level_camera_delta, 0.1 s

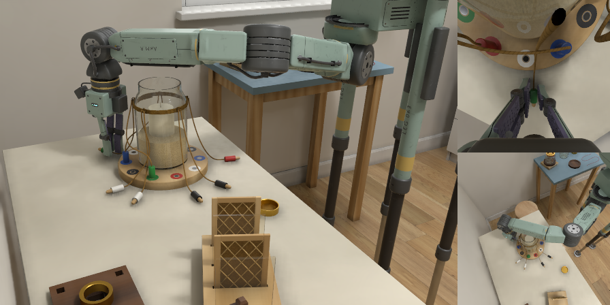R -273 495 1026, -1 100 0, -43 -1 -91, 14. Base. Camera 522, 1 44 90, 100 -2 0

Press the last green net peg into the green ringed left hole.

R478497505507500514499 B500500500
